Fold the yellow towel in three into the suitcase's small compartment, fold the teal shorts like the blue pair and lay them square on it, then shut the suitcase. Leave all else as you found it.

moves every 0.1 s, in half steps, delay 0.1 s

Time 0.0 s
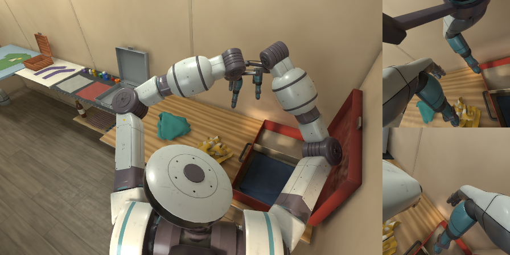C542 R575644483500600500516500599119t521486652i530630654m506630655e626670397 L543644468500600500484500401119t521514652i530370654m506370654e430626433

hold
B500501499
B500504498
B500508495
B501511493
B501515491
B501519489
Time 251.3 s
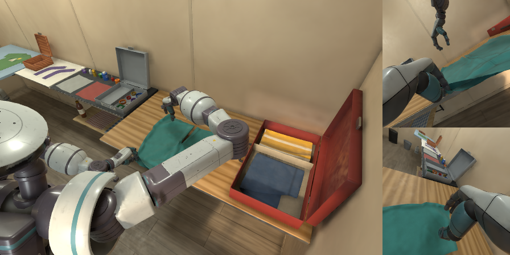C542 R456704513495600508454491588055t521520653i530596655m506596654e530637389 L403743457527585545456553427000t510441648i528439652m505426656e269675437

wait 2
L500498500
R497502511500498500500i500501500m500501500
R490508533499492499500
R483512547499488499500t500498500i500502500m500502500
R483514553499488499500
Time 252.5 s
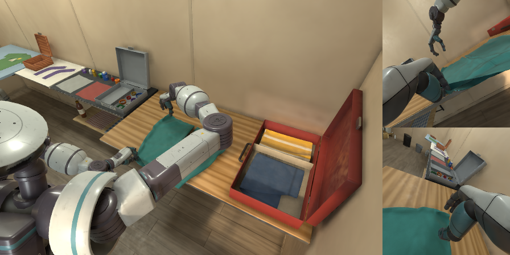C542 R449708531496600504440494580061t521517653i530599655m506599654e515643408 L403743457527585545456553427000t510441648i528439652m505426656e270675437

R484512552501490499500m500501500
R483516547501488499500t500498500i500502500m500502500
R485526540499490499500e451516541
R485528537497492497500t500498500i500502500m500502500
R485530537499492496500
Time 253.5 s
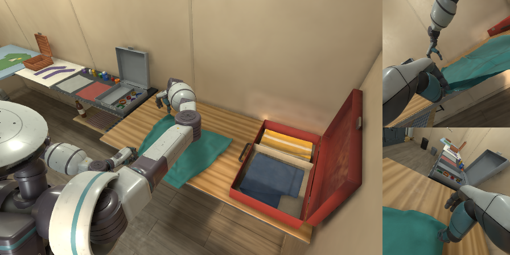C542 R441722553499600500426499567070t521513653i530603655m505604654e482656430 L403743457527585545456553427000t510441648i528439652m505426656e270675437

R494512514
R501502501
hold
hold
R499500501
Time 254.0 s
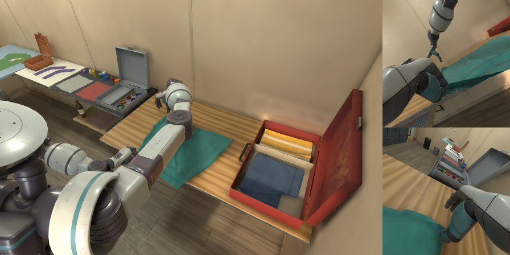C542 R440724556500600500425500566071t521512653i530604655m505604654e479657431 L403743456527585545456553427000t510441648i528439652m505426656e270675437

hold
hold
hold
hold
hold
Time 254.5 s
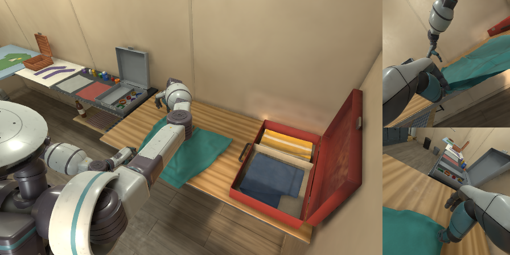C542 R440724556500600500425500566071t521512653i530604655m505604654e479657431 L403743457527585545456553427000t510441648i528439652m505426656e269675437

hold
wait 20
R501510501t500501500i499499500m500499500
R504520502t500502500m500498500
R504524502t500503500i500499500m500499500
R505522503t500508500i500496500m500498500
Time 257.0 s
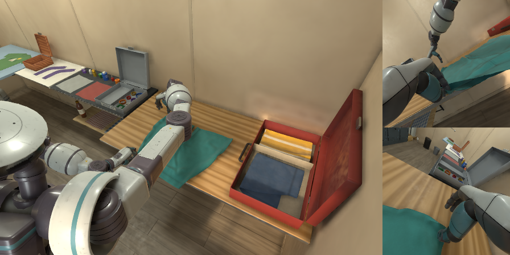C542 R440728556500600500425500566069t521514653i530603655m505603654e477659432 L403743457527585545456553427000t510441648i528439652m505426656e269675437

R503522503t500502500i500497500m500498500
R503524503t500504500i500497500
R505522503t500509500i500494500m500495500
R505522503t500500501i500498500m500497500
R503522503t500501500i500498500
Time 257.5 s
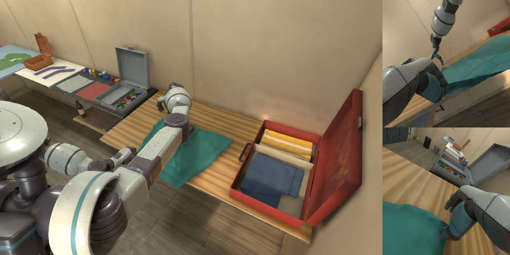C542 R441734557500600500425500566056t521521653i530597655m506598654e474662433 L403743457527585545456553427000t510441648i528439652m505426656e269675437

R503524503t500497500m500498500
R504524502
R503524500t500499500i500498500
R503524500t500502500
R503524500t500506500i500496500m500499500
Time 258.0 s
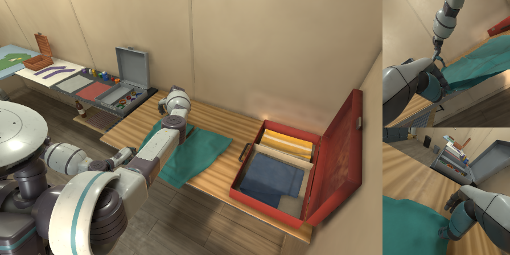C542 R442740558500600500425500566056t521520653i530596655m506597654e470666433 L403743457527585545456553427000t510441648i528439652m505426656e269675437

R503524500t500501500i500499500
R503522500t500505499i500496499m500497499
R501514501t500499500i500501500m500498500
R500504500t500498500i500501500
hold
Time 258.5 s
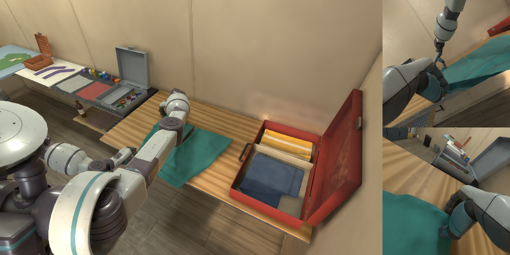C542 R443744557500600500425500566050t521523653i530594655m506594654e467668434 L403743456527585545456553427000t510441648i528439652m505426656e270675437

Rt500500501i500498500m500499500
Rt500501500i500498500
Rt500508499i500495499m500497499
Rt500501500i500499500m500499500
Rt500506500i500496500m500498500
Rt500499501i500500501m500500501
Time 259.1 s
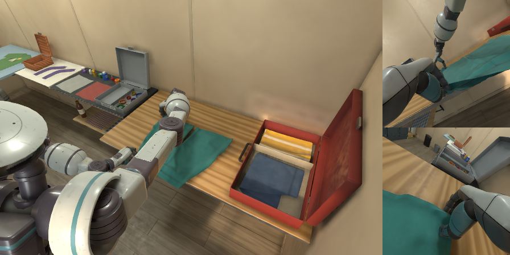C542 R443744557500600500425500566044t521526653i530589655m506592655e468668434 L403743456527585545456553427000t510441648i528439652m505426656e270675437

Rt500501500
Rt501510498i500494499m500496499
Rt500502500i500497500m500498500
Rt500501500m500496500
Rt500502500i500498500m500499500
Rt500509498i500492498m500497499
Rt501516496i500488497m500495498
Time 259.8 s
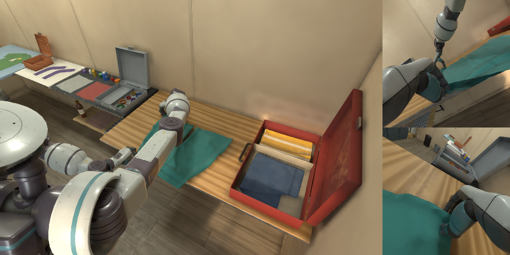C542 R443744557500600500425500566033t522532652i529583654m506587654e468668434 L403743457527585545456553427000t510441648i528439652m505426656e269675437

Rt502524494i500485496m500492498
Rt502523493i500486496m500492498
Rt502519493i500487496m500492498
Rt501514495i500489497m500493499
Rt502512496
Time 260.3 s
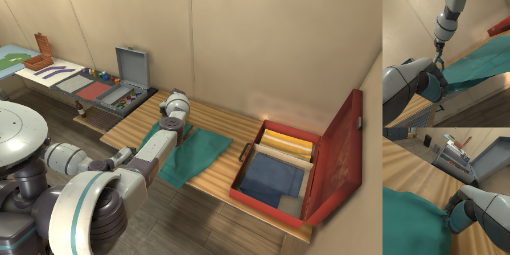C542 R443745558500600500425500566000t522553648i530571652m506576651e468668434 L403743457527585545456553427000t510441648i528439652m505426656e269675437

Rt502514495i499487496m501495500
Rt502513496
Rt502515495i499485495m500495499
Rm500495499
Rt503518492i500482493m500494498
Rt503521490i500480492m500493497
Rt503522490i500479492m500493497
Rt504523489i500478491m500492497
Rt504524489
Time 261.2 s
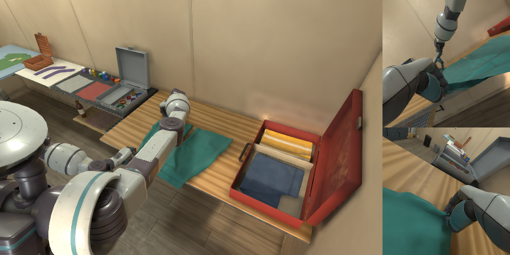C542 R443745558500600500425500566000t522553649i528571654m505571652e468668433 L403743457527585545456553427000t510441648i528439652m505426656e269675437

Rt504525489i501477491m501492497
hold
Rt503525488i499477490m501492497
Rt503525488i496478490m500491497
Ri497477490
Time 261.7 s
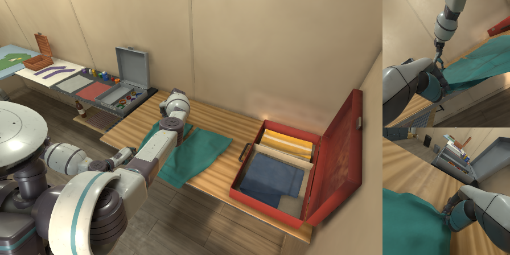C542 R443745558500600500425500566000t521554649i532570654m506570653e468668433 L403743457527585545456553427000t510441648i528439652m505426656e269675437

Rt504526488
Ri492481491m501492496
Rt504526488i490484493m501491496
Ri491483492
Ri495479490
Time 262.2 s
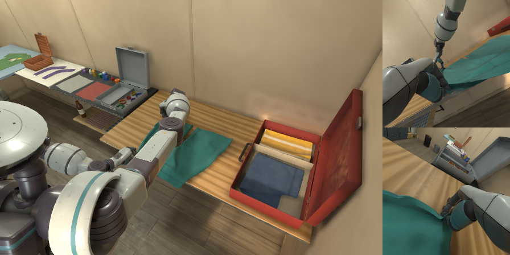C542 R443745557500600500425500566000t517556649i531567654m505571654e468668433 L403743457527585545456553427000t510441648i528439652m505426656e269675437

Rt508526488i498478490m502488495
hold
Ri503477489
Ri503476489
Rm501485493
hold
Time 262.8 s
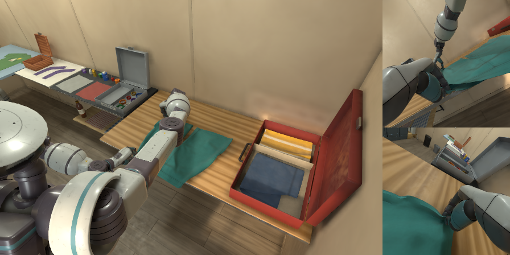C542 R443744558500600500425500566000t515556650i529567654m506573655e468668433 L403743457527585545456553427000t510441648i528439652m505426656e269675437

hold
Rt510527487
R500500500 L500500500501502501500
R507486496499498499500e514484498 L504490496505510503500
R515468490e534474493 L507480493509518508500
R521456487499500499500e545472490 L512476492511522509500
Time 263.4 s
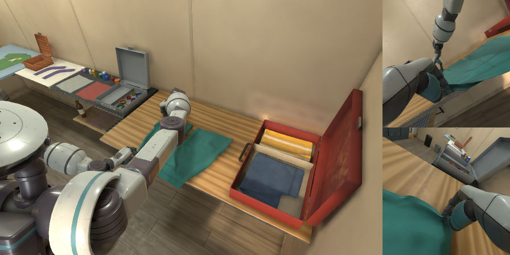C542 R445740556501600500424501565000t515556650i529567654m505572655e472665433 L404740456528584547448554434000t510441648i528439652m505426656e269672437

R522458486499500499500e542474490 L513476491511522509500
R522460486497500500500 L513478491509520510500
R522456486497500500500 L512476492511520512500
R525456483497498497500 L515476490512522511500
R527454482 L516472488511522509500e505456512
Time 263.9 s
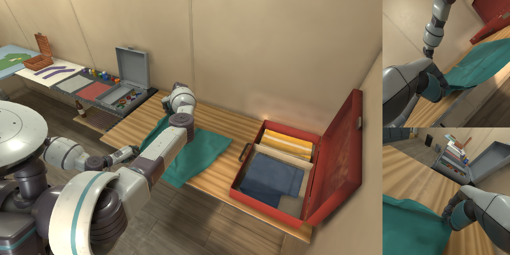C542 R451728552503600498424504565000t515556650i529567654m505572655e483658429 L408734454530581550431554453000t510441648i528439652m505426656e269663440

R528452480 L518472487509522510500e509452513
R532450479497500500500 L521472487511522512500e512454513
R534450481496500498500 L521472487512522511500e515452514
R532452479497498497500 L521472487512520511500
R532450479 L521470487511520512500
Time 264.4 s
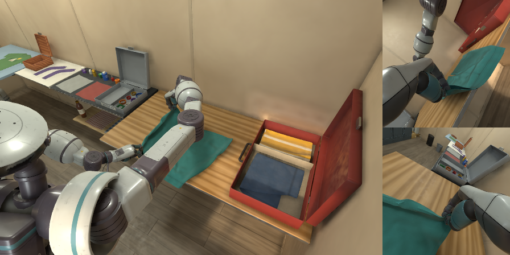C542 R459716547505600497424506564000t515556650i529567654m505572655e494651424 L413727451531579553419551472000t510441648i528439652m505426656e273650444

R533450476496500498500 L521470484511522512500
R535450477496500498500e527466482 L522472483511520512500
R535452477 L524474484512520511500
R537454478 L525474483511520512500e532444512
R538456477501498501500 L524476484511520512500e536438511
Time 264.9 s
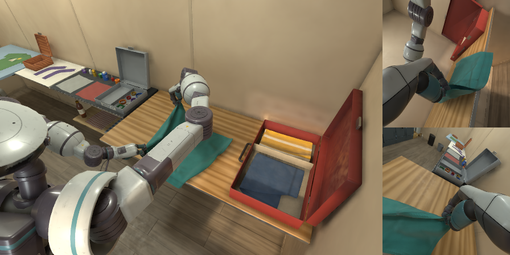C542 R470702540506600495423508564000t515556650i529567654m505572655e502643418 L420718446533576555409542496000t510441648i528439652m505426656e280636447

R537456475503498503500 L525478483512520513500
R538460474503500503500 L525482483512520513500
R538464474502500506500 L527482482512520513500
R537466475502498506500 L525484483512520513500
R538470477504498504500 L525484486512520513500
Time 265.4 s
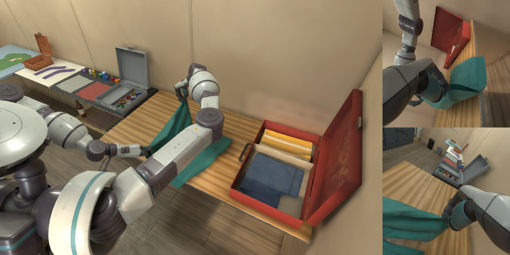C542 R479692534502600498422503563000t515556650i529567654m505572655e512640410 L427714442534574558406531516000t510441648i528439652m505426656e291621449

R535472477504500504500e530490471 L525484483511520512500e550440499
R535474477502500506500e526490475 L525486483511518512500
R537476475502498506500e524494473 L525488483512518513500
R537482475504498504500 L524492484513518515500
R538488477504500504500 L524494484513518515500
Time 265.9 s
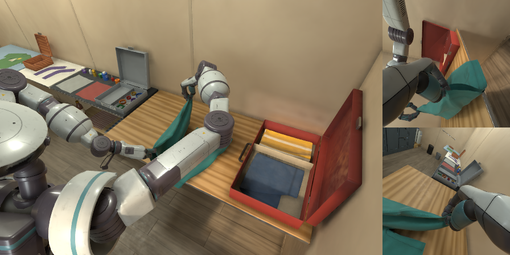C542 R490685527498600502422497562000t515556650i529567654m505572655e520639402 L434710438536571560408515537000t510441648i528440652m505426656e306605449

R538496477504500504500 L525498486512518513500
R535504477504500504500 L525504483512520513500
R538512477502500506500 L525508483515518514500e556470493
R537516478502498506500 L524508484513516512500e547482496
R522510486 L513504491507510507500e526488496
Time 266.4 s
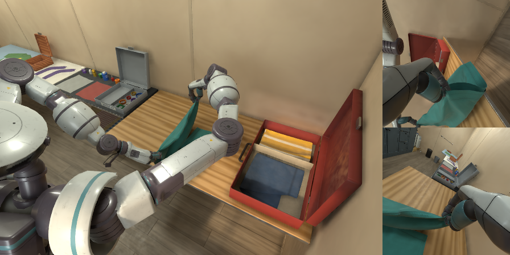C542 R499687522493600505422491562000t515556650i529567654m505572655e526642394 L441711434537568563414500551000t510441648i528440652m505426656e320596447

L503500497e510494496
hold
hold
hold
L501500499
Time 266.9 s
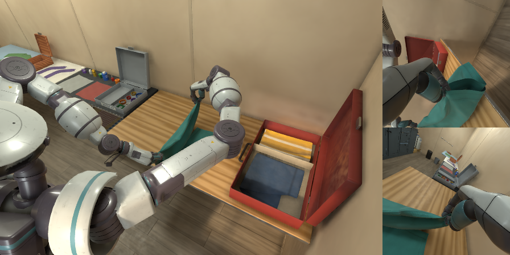C542 R500688521493600505422491561000t515556650i529567654m505572655e527643394 L441711434538568562415498553000t510441648i528440652m505426656e321595447

R503502500
R503500500
hold
hold
R500500500
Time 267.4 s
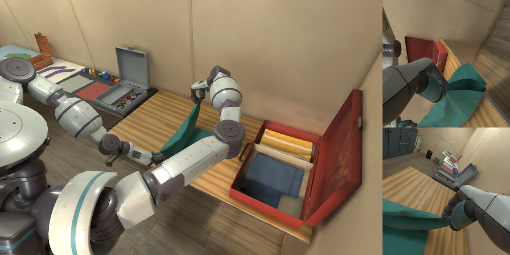C542 R500688521493600505422491561000t515556650i529567654m505572655e527643394 L441711434538569562415498553000t510441648i528440652m505426656e321595447

hold
hold
hold
hold
hold
